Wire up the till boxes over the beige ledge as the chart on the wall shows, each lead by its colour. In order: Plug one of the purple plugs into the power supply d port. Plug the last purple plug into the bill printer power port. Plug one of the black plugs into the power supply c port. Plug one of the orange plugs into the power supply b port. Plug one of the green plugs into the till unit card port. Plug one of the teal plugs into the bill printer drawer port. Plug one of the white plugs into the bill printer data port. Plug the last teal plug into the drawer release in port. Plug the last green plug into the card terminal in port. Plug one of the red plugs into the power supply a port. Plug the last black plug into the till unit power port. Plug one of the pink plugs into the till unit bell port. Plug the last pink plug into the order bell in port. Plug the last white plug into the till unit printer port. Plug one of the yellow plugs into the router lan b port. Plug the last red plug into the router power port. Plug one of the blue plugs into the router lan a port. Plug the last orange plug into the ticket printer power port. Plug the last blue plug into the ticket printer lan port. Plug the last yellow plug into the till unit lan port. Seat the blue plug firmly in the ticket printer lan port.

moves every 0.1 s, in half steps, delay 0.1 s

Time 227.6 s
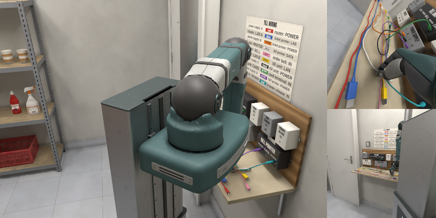C524 R576687502520598496522500597000t516541625i518551626m506543571e561547472

R479460498502504505500t500510497i500490497m500500497
R478460499504510509500t500507498i500493498m500500497
R478468499506518515500m500500497
R479476498509524520500m500500497
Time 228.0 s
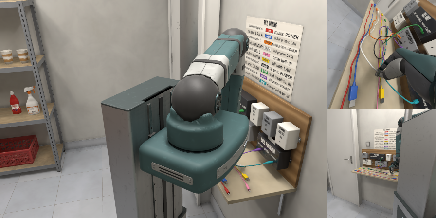C524 R572680502515599497527499596000t515541625i517551626m506544568e559540472

R479478498508526523500m500501498
R479480496507526521500
R479482498509526520500
R484484494509528520500
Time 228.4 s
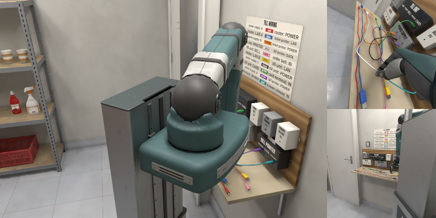C524 R567675502499600502546499589000t515542625i517552626m506544565e557535472

R495490489510528517500
R503498483512528517500
R508504479513530514500
R512506477515528513500
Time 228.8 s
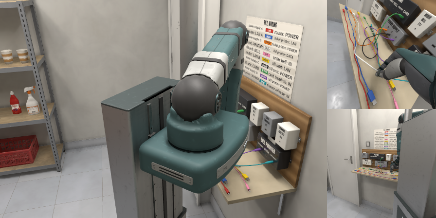C524 R566673499487598512564499577000t515542625i517552626m506544565e558534471

R513506479515528513500
R513506479515528513500
R514506476515528513500
R512506477512526512500
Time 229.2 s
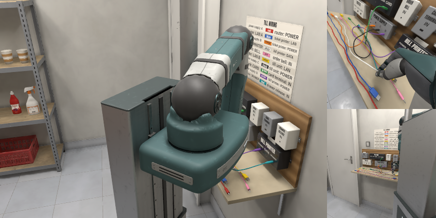C524 R568674496481595525579499562000t515541625i517552626m506544565e561538470

R507504486508514508500
R503500497
R500500500500500500500
hold
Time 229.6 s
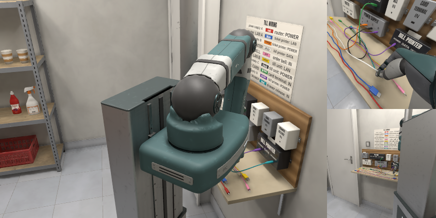C524 R569675494480593532584500554000t515541625i517552626m506544565e564540470

hold
hold
hold
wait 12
R500498500496488491500
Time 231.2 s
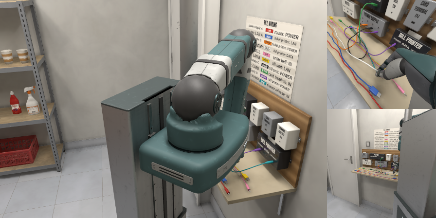C524 R569675494480593531584500554000t515541625i517552626m506544565e564540470

R499498503492478482500
R497498503491474480500
R497498503490472478500
R496498502490472478500
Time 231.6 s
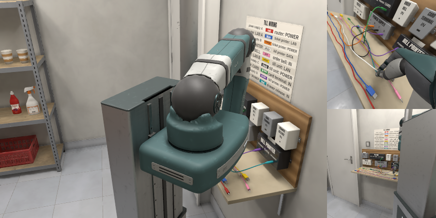C524 R569675494487596524574494567000t515541625i517552626m506544565e563540470

R496498502491474480500
R496500502491474480500
R495500502490472478500
R495500502490472478500
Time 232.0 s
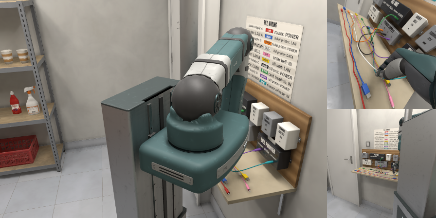C524 R569675494499599515557488581000t515541625i517552626m506544565e562539470

R496498502491474480500
R496500502491474480500
R496500502490474478500
R496500500490472478500
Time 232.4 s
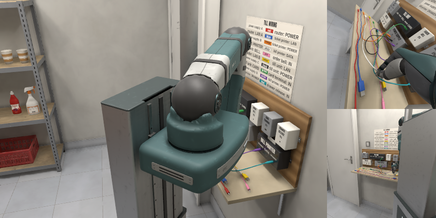C524 R569675494513599509538487592000t515541625i517552626m506544565e560539471

R494500501490474478500
R494500501490474478500
R496500500492474477500
R496502500492474477500
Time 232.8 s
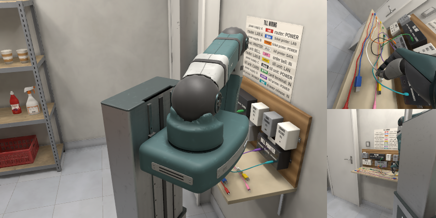C524 R568675494528596506516489598000t515541625i517552626m506544565e558539472

R496502500490474478500
R496500502490474478500
R496500500492474477500
R496502500492474477500
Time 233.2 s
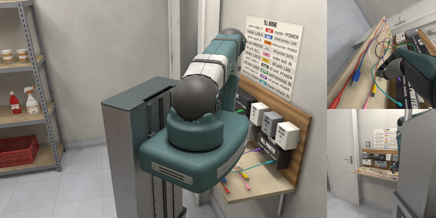C524 R568675494544589508492495600000t515541625i517552626m506544565e556540474

R497502499493476479500
R497502499496486486500
hold
hold
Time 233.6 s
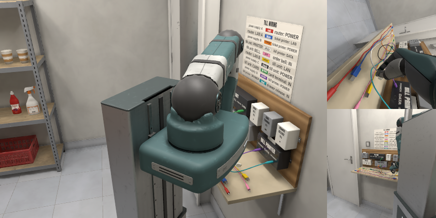C524 R568675494552585510481500598000t515541625i517552626m506544565e555541474

R500498500500500500500
hold
hold
hold
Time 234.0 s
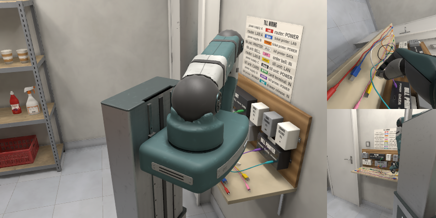C524 R568675494552585510481500598000t515541625i517552626m506544565e555541474

R501500497504512509500
R504500494508522518500
R506498493512526521500
R506498493512528523500
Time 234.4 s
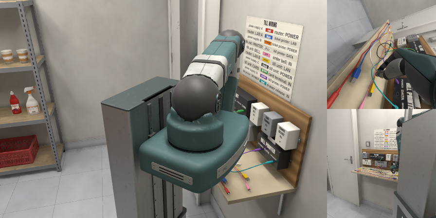C524 R568675493546589509491495599000t515541625i517552626m506544565e556541474

R505500491512528523500
R505500491512526521500
R506498493513526520500
R506498493513526520500
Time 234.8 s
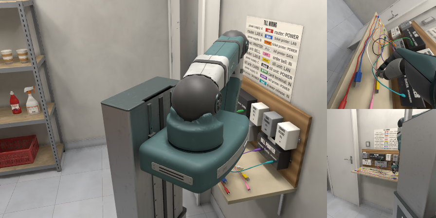C524 R569675492530595510516485597000t515541625i517552626m506544565e559542472

R507500490512526521500
R507500490512528521500
R505500491514528522500
R505500491513526520500
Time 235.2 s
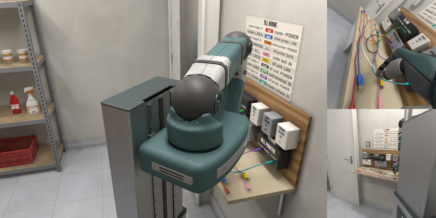C524 R570675490518597513536481591000t515541625i517552626m506544565e561542471

R505500491513526520500
R505500491513526520500
R507502490515526520500
R507502490515526520500
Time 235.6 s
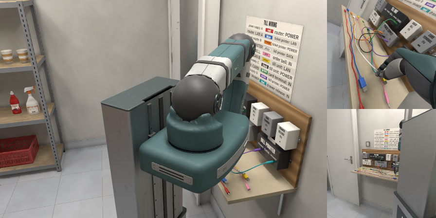C524 R570675489506598521556479580000t515541625i517552626m506544565e564544470

R507504490514526522500
R506506489514526522500
R506508489516526521500
R506508489515526520500
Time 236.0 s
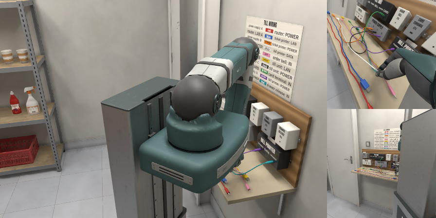C524 R571676487496595531574482565000t514541625i517552626m506544565e566547469

R507508490515526520500
R506510489516526521500
R506510489516526521500
R506510489515526520500
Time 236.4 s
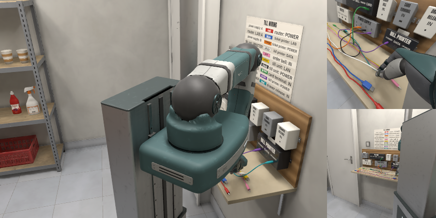C524 R572678486489589544587488547000t514541625i517552626m506544565e569551468

R506510489515526520500
R506512489515524520500
R504524489514520516500
R503536492509514511500
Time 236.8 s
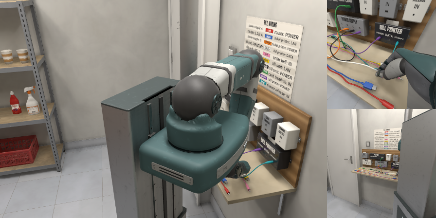C524 R573680484485581556595497530000t514541625i517552626m506544565e571556467

R502538495505508507500
R501530497
R499518498
hold
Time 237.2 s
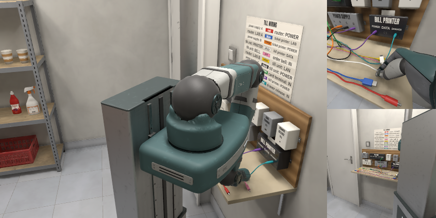C524 R573688484485579560597500525000t514541625i517552626m506545565e571565466

Rt501508497i501491497
Rt501509497i501490497m500500499
Rt502511496i502489496
hold
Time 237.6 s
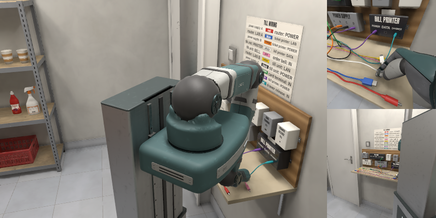C524 R573688483485579560597500525000t515541625i517551626m506545564e571565466

Rt501503498i501497498m500500502
Rt501492500i499508500m500499507
Rt500486500i498515500m500499508
Rt501485500i498516500m500499507
Rt500488500
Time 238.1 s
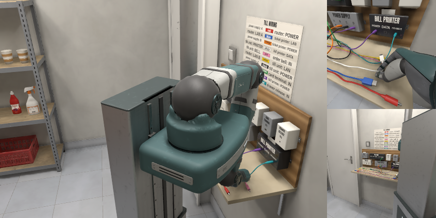C524 R573688483485579560597500525000t515536624i516558625m506543570e571565466

Rt500492500i500503500m500500502
Rt500499500
Ri500499500
hold
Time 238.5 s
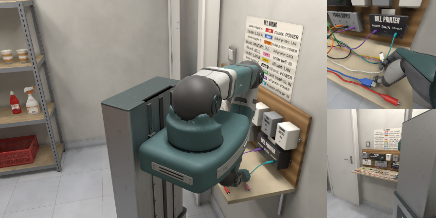C524 R573688483485579560597500525016t515524624i516567625m506543574e571565466

R502492499t500502500
R501474497
R502460486499502498500
R510460454495508498500
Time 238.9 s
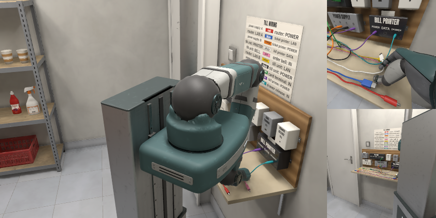C524 R573684483485579559597500525013t516527624i515567625m506543574e572561466

R519468428493512499500
R518480422491514500500
R515490434493512499500
R508498464496508500500
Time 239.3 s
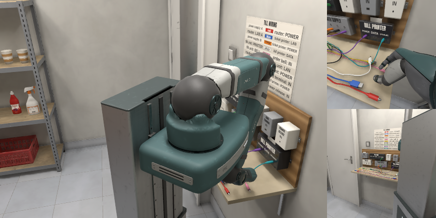C524 R576679470490582556599500517013t516527624i515567625m506543574e579557460

hold
hold
R501498506492488492500t500501500i500499500
R500496515483478486500t500502500i500498500
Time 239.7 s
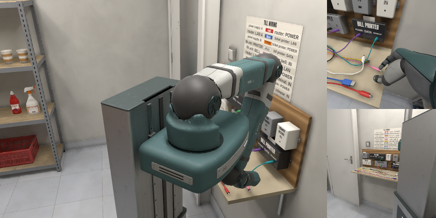C524 R578678466492583555599500514013t516527624i515567625m506543574e582557458

R499498518480472485500t500510498i501490498m500500498
R497498519480472485500t500502500i500497500m500501500
R497498519480472485500t500511497i501489497m500500498
R500496520482472484500t500500501i500499500m500500501
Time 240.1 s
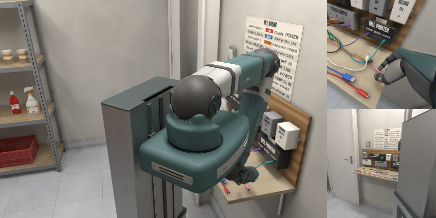C524 R577678469492591540593492535005t516533623i516561625m506544573e579552460

R497496519482472484500t500509497i501491497m500500498
R497498519482472484500t500494502i499507502m500500502
R497498519482472484500
R497498519483472486500
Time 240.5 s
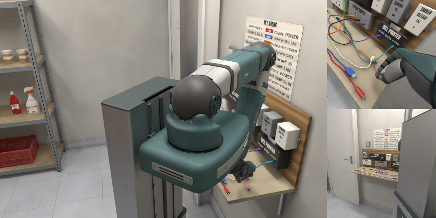C524 R577678472496596528584488553000t516538622i516555623m506543573e577549462

R496498519483472486500
R495500518482470484500
R497500517484470483500
R497498517485472485500
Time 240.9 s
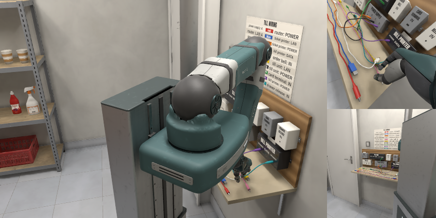C524 R577678476504599513566487574008t516531624i515563625m506543575e573544464

R497498517485472485500
R495500518484470483500
R495500518484470483500
R497498517485470485500
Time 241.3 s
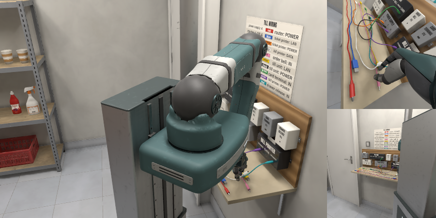C524 R577678479513599505550489586008t516531624i515563625m506543575e571542466

R496500515485470485500
R494502516486470484500
R495504518486470484500
R496512515486472484500
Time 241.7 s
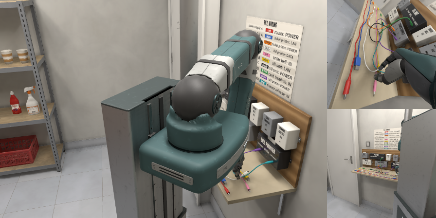C524 R576678482525597498528495596008t516531624i515563625m506543575e567541467

R496530511491480491500
R497544508496490495500
R498540505
R497530503
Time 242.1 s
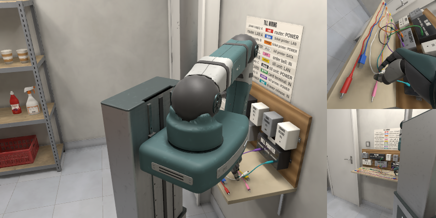C524 R576684484534594495513500599008t516531624i515563625m506543575e566546469

R498516501
hold
hold
Rt499505500i500496500
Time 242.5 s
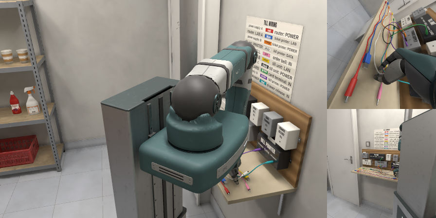C524 R576688485534594495513500599008t515531624i515563625m506543575e566550470

hold
Rt500506500i501495500
Rt501505500i501495500
Rt500505500i500494500
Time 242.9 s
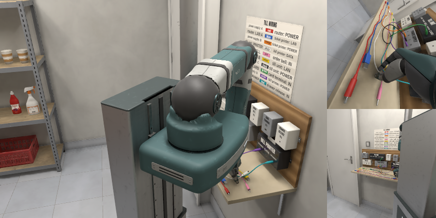C524 R576688485534594496513500599001t515536625i516560626m506543575e566550470

Rt500505500i501494500
Rt500505500i501493500
R499502498t500506500i501492499
Rt500506500i501491498
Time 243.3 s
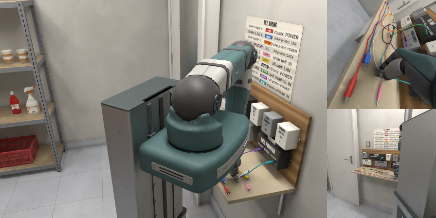C524 R576688485534594496513500599000t515541625i516555627m506543575e566550470

hold
Rt500504498i501493498m500500499
Rt501511496i502487495m500500497
Rt501516494i503482493
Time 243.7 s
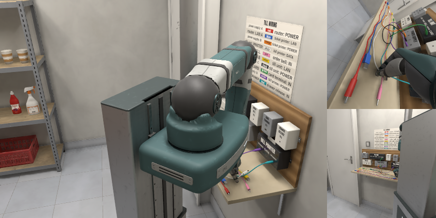C524 R576688485534594496513500599000t515542625i516553626m506544574e566550470

Rm500500497
R500500500m500500497
R497488499t500516494m500500497
R495470498m500500497
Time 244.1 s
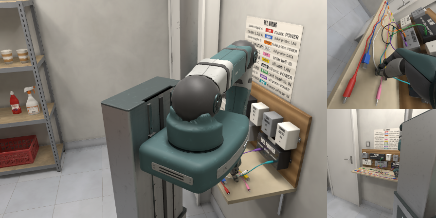C524 R576686485533594496513500599000t517543625i522550626m507544570e566548470

R496454500t500514495i497487494m500500497
R496446500t499510497i496490496m500500497
R496442500502506504500t500508498i497491497m500500497
R496444502502512510500m500501498
